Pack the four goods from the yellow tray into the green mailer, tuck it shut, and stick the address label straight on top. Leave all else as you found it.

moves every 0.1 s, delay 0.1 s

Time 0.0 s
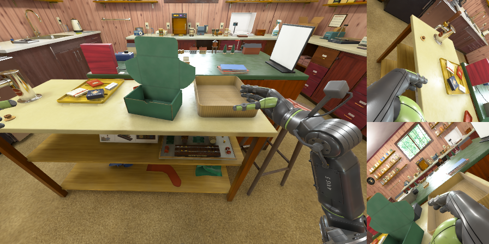C540 R542553344413516547546489588096t515488623i521606624m504606625r487607622l472604602e600612268 L393543312530521593589460481096t515512623i521394624m504394625r487393622l472396602e369584232 E486539

hold
E510497
E535489
E564480
E584474
E582475
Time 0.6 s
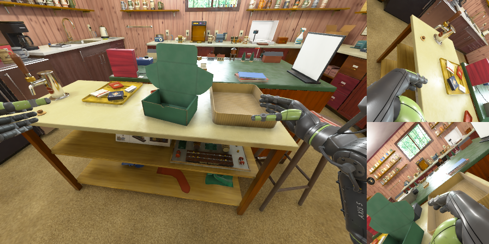C537 R560554334422516560559489580096t515488623i521606624m504606625r487607622l472604602e605614251 L408544327544521587585460466096t515512623i521394624m504394625r487393622l472396602e371585252 E495536

E559482
hold
hold
hold
hold
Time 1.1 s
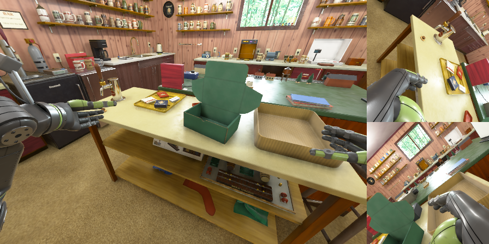C532 R585556314440516578578489562096t515488623i521606624m504606625r487607622l472604602e608615222 L436545346565521573574460446096t515512623i521394624m504394625r487393622l472396602e382587282 E510532

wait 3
Li499500500m500504500
Li498500500m500524497r500516501l500505502
Li496500500m501550480r500543492l502529507
Li495500500m502554456r502562465l506557491
Lm502533457r503547448l507557463
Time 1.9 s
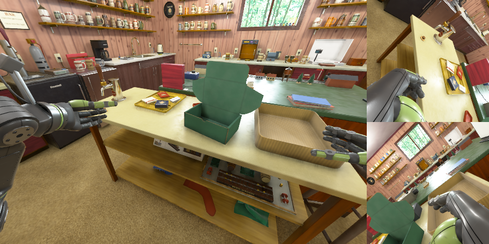C532 R585556314440516578578489562096t515488623i521606624m504606625r487607622l472604602e608615222 L436546346565521573574460446088t515512623i519395624m504422620r487414622l472406606e382587282 E510532

Lm501511475l504531455
Lm500502493r501503481l501507468
Lm500501495l500500490
Lt500497501i500503501r500499496l501500495
L499500501500501501500t500495501i500504501
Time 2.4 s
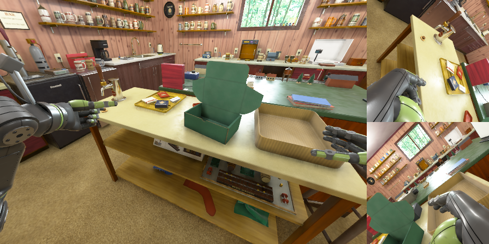C532 R585556314440516578578489562096t515488623i521606624m504606625r487607622l472604602e608615222 L436546346565521573574460446071t515512623i515396624m506456576r490461569l479462562e382587282 E510532

L497501502500503502500t500496501
R500499500 L494503505500505504500i500499500
L491504507501507507500t500493502i500502501m500500499r500500499
L489506509501510509500t500497501i500497499m500500499
L486508511501512511500t500492502i500504501m500500499r500500498l500500499
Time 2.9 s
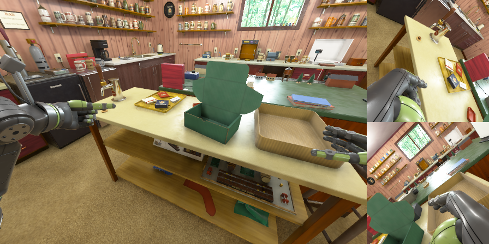C532 R585556314440516578578489562096t515488623i521606624m504606625r487607622l472604602e608615222 L433547348569526567572466439060t515505625i515403626m506456574r490460566l479461559e381589279 E510532

L484509512501513512500t500488502i500509502m500500497r500500497l500500497
L483509513501514513500t500486501i500513502m500500497r500500497
L484509513501515513500t500487500i500513501m500500497r500500497l501500497
L484509513501515513500t500490500i500510501m500500497r500500497l501499498
L485509513501514513500t500517497i500484497m500500504r500500502l500500503
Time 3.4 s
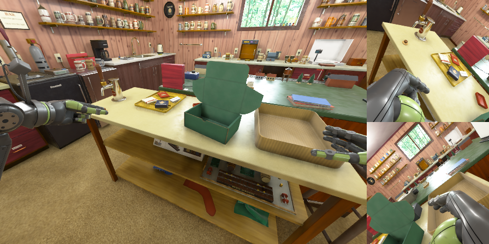C532 R585556314440516578578489562096t515488623i521606624m504606625r487607622l472604602e608615222 L425553354577541548559482421036t515488627i515417628m506456570r490460562l479461556e379592274 E510532

L485509514502514513500l499499503
L485509513502514513500m500500502
L485510513501515514500m500500501r500500502l500500502
L485509513501515514500l500501501
L485509513501514513500t500501500
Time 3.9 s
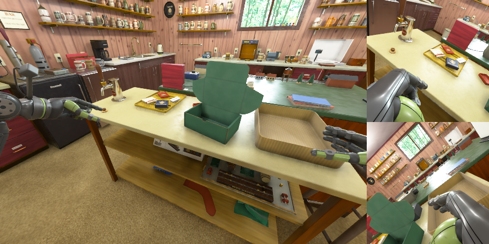C532 R585556314440516578578489562096t515488623i521606624m504606625r487607622l472604602e608615222 L417559360576559528537496407060t515506624i515404627m506457573r490460565l478460559e377588273 E510532

L486509513501514513500l501500500
L487509512501514513500l501500500
L487509512501514513500
L486509512501515513500
L486509512501515514500
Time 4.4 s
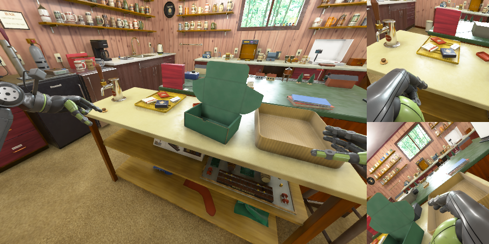C532 R585556314440516578578489562096t515488623i521606624m504606625r487607622l472604602e608615222 L409564367565575511511504401061t515506624i515404627m506457574r490460566l479461559e378581279 E510532

L487509512501514514500
L487509512501514513500
L487509512501515513500
L487509512501515514500
L487509511502515514500
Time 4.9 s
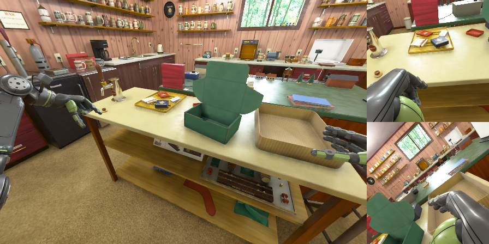C532 R585556314440516578578489562096t515488623i521606624m504606625r487607622l472604602e608615221 L401570373546589497482506402061t515506624i515404627m506457574r490460566l479461559e383574290 E510532

L488509511502514513500
L488508510501514512500
L489507508501512511500
L491505507501510510500
L494504505501507507500
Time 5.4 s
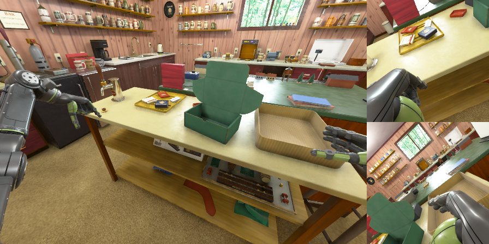C532 R585556314440516578578489562096t515488623i521606624m504606625r487607622l472604602e608615221 L393575378525596491458502409061t515506624i515404627m506457574r490460566l479461559e390565299 E510532

L496502503500504505500
L498501501500502503500
hold
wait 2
L501498499
L501497499
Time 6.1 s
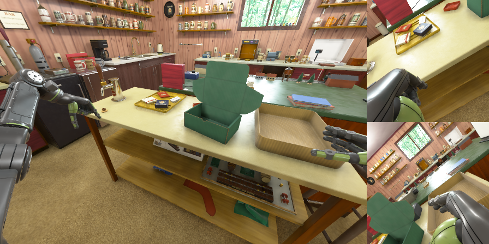C532 R585556314440516578578489562096t515488623i521606624m504606625r487607622l472604602e608615221 L392576380518598490453499412061t515506624i515404627m506457574r490460566l479461559e393561302 E510532

hold
hold
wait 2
R499499500
R497498502499498500500
R495497504499497499500e504496509
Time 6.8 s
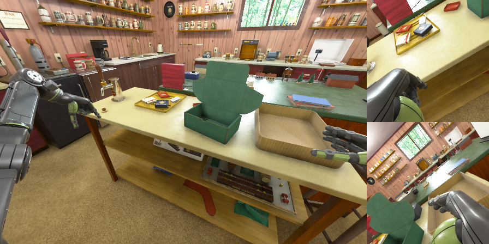C532 R585556314440516578578489562096t515488623i521606624m504606625r487607622l472604602e608615222 L392576380518598490453499412061t515506624i515404627m506457574r490460566l479461559e393561302 E510532

R493495505499496499500e504496513
R490494506498494498500e505493516
R487493508497493497500e507489519
R485492508497493497500e508487521
R484491508496492496500e510484523
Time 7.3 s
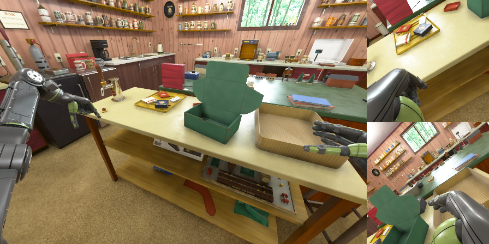C532 R581554317434520573572489568096t515488623i521606624m504606625r487607622l472604602e611612229 L392576380518598490453499412061t515506624i515404627m506457574r490460566l479461559e393561302 E510532

R483490508495492495500e511481524
R483489507495491493500e511477524
R483489505494491492500e511475523
R484489504494492491500e511472522
R486488502494493491500e511469520
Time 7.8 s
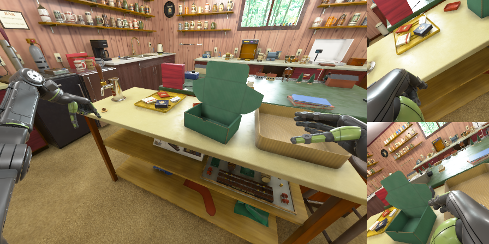C532 R570550322426535558558489580096t515488623i521606624m504606625r487607622l472604602e616601241 L392576380518598490453499412061t515506624i515404627m506457574r490460566l479461559e393561302 E510532

R489489500493494490500
R492489498493494489500
R495489496493495489500e509465510
R499489495492497489500e510465506
R502489494492498490500e508465504
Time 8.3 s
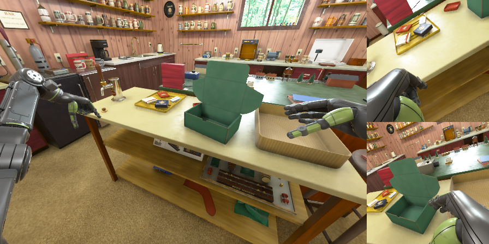C532 R565545322428553545548490587096t515488623i521606624m504606625r487607622l472604602e622583250 L392576380518598490453499412061t515506624i515404627m506457574r490460566l479461559e393561302 E510532

R505489492493499490500e506466502
R507489490493500490500e506469499
R508490490493500492500e505472497
R510490490494500493500e504475495
R511490489495501493500e504478494
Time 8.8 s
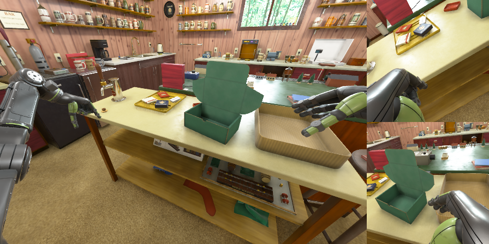C532 R568541318440573534544495590096t515488623i521606624m504606625r487607622l472604602e626566250 L392576379518598490453499412061t515506624i515404627m506457574r490460566l479461559e393561302 E510532

R510491488495502494500e503480493 Le501500502
R509492489495502496500e502482493
R509493491496501497500e502485492
R508494492497501497500e501489495
R506495493498501498500e501493496
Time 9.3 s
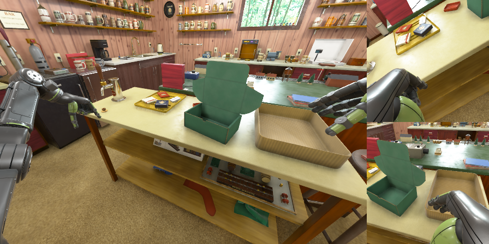C532 R573537313449581528546499589096t515488623i521606624m504606625r487607622l472604602e627556246 L392576380518598490453499412061t515506624i515404627m506457574r490460566l479461559e393561302 E510532

R504497495
R502498497
hold
hold
hold
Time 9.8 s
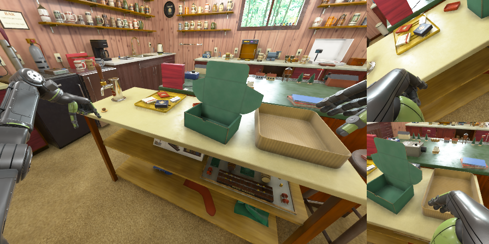C532 R575536311450583527547500588096t515488623i521606624m504606625r487607622l472604602e627554245 L392576380518598490453499412061t515506624i515404627m506457574r490460566l479461559e393561302 E510532

hold
hold
R500499497
hold
R501498498
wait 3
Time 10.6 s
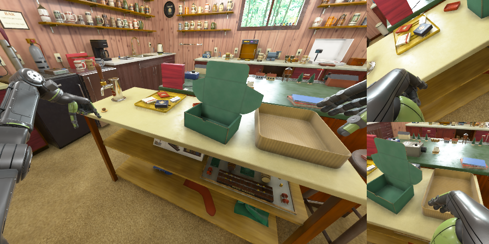C532 R575536310450583527547500588096t515488623i521606624m504606625r487607622l472604602e627554245 L392576380518598490453499412061t515506624i515404627m506457574r490460566l479461559e393561302 E510532

Le496497497
Le493494495
Le492493494
Re500499499 Le493493494
Re500500499 L500498499e494492494
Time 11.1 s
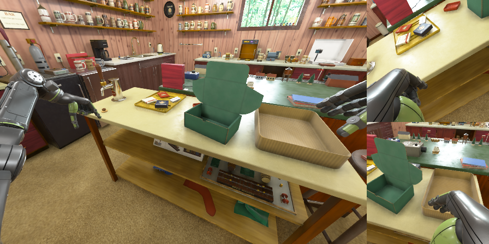C532 R575536310450583526547500588096t515488623i521606624m504606625r487607622l472604602e628554245 L392576380518598490453499412061t515506624i515404627m506457574r490460566l479461559e391559300 E510532

Le495491494
Le495491494
Le496492495
L500499499e496491495
Le497493495
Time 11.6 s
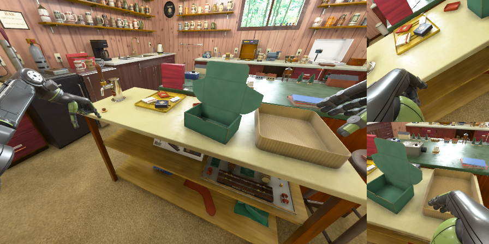C532 R575536310450583527547500588096t515488623i521606624m504606625r487607622l472604602e628553244 L392576380518598489453499412061t515506624i515404627m506457574r490460566l479461559e388554298 E510532

Le497491495
L500498499
L500498499501500500500e497491497
L500499499e497490495
Le498489497
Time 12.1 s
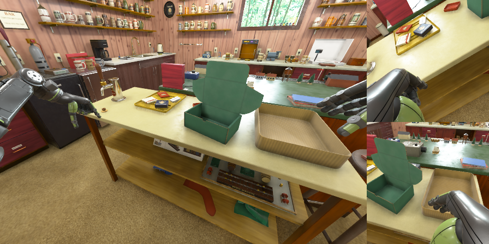C532 R575536310450583527547500588096t515488623i521606624m504606625r487607622l472604602e628553245 L392576380518598490453500412061t515506624i515404627m506457574r490460566l479461559e387550296 E510532

Le499489498
Le500489498
hold
hold
hold
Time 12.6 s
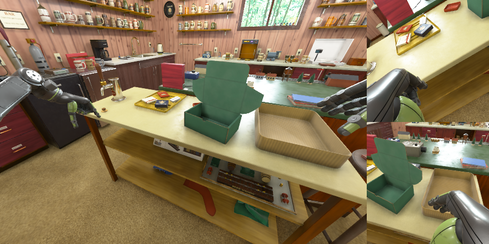C532 R575535310450583527547500588096t515488623i521606624m504606625r487607622l472604602e627553245 L392576380518598490453500412061t515506624i515404627m506457574r490460566l479461559e386545294 E510532

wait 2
B503504496
B508510491
R499500500499500499500 B514517484
R497500502499500499500 B519524478
B524530472
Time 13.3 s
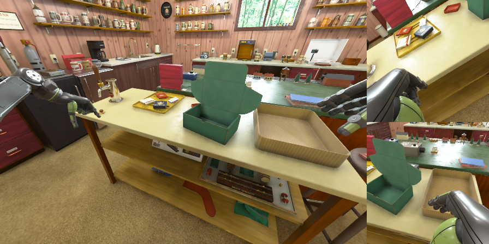C532 R575535310450583526547500588096t515488623i521606624m504606625r487607622l472604602e627553246 L392575380518598490453500412061t515506624i515404627m506457574r490460566l479461559e386545295 E510532

L498501501 B529536467
Le500497500 B533540462
B537544458
B540548454
R501500501 B543551451
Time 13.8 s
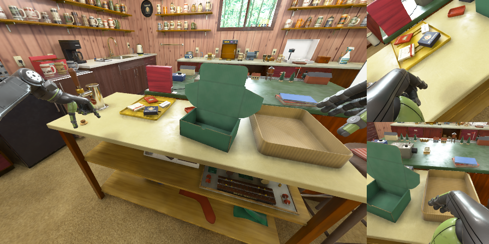C532 R575536310451583526547500588096t515488623i521606624m504606625r487607622l472604602e627553245 L392576380518598490453500412061t515506624i515404627m506457574r490460566l479461559e386544294 E510532

B544553450
B546554449
B546554448
B546554448
B544553450
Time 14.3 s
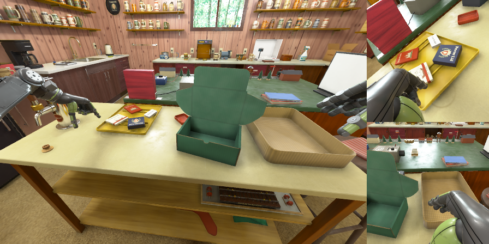C532 R575536310451583526547500588096t515488623i521606624m504606625r487607622l472604602e626553245 L392576380518598490453500412061t515506624i515404627m506457574r490460566l479461559e386544299 E510532

B543551451
B540548454
B538545457
B534540462
B529535466
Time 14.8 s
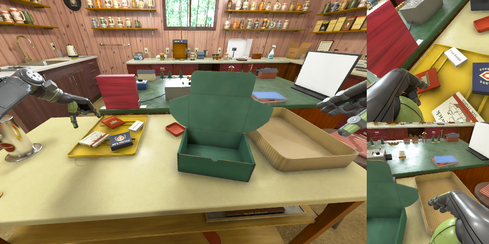C532 R575536310451583526547500588096t515488623i521606624m504606625r487607622l472604602e628553244 L392576380518598490453500412061t515506624i515404627m506457574r490460566l479461559e387544294 E510532

B524530472
B519524477
B514518483
B509511490
hold
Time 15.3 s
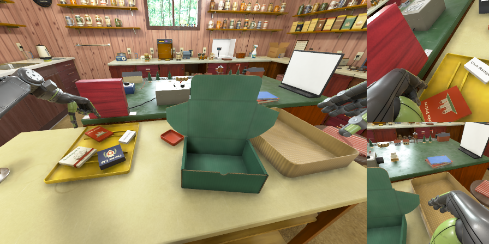C532 R575536310451583526547500588096t515488623i521606624m504606625r487607622l472604602e628553244 L392576379518598490453500412061t515506624i515404627m506457574r490460566l479461559e386544294 E510532

hold
hold
hold
hold
hold
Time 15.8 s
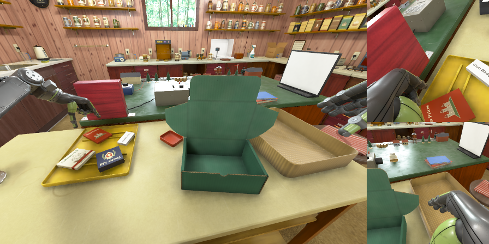C532 R575536310451583526547500588096t515488623i521606624m504606625r487607622l472604602e627553245 L392576380518598490453500412061t515506624i515404627m506457574r490460566l479461559e386544294 E510532

hold
hold
hold
L502503499
L503509498499501500500
L505518498499502500500
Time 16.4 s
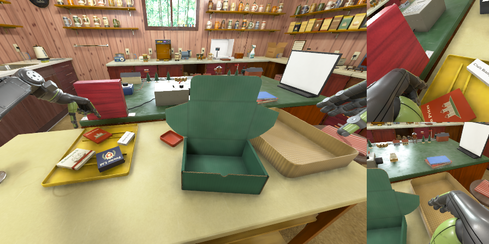C532 R575536310451583526547500588096t515488623i521606624m504606625r487607622l472604602e627553245 L392576380518598490453500412061t515506624i515404627m506457574r490460566l479461559e386545294 E510532

L506524498499502501500
L506528497499502501500
L505528497499502500500
L504525498
L502518498
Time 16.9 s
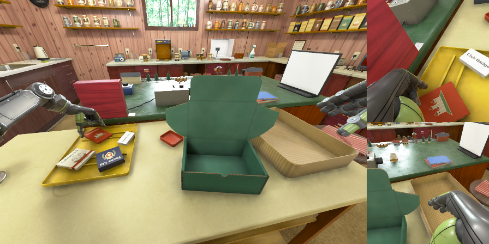C532 R575536310451583526547500588096t515488623i521606624m504606625r487607622l472604602e627553245 L395590379517598487450497414061t515506624i515404627m506457574r490460566l479461559e384550293 E510532

L501511498
L500506498
hold
L501500499i499496498
Lt500494500i500494498
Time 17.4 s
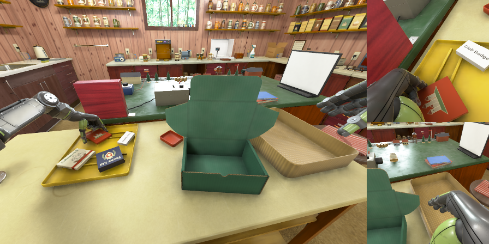C532 R575536310451583526547500588096t515488623i521606624m504606625r487607622l472604602e627553245 L395596378517598487450497414062t515506624i516403626m506457574r490460566l479461559e383553292 E510532

hold
Lt500494500
Lt500494500i500496499
Lt500494500
Lt500494500
Lt500494500
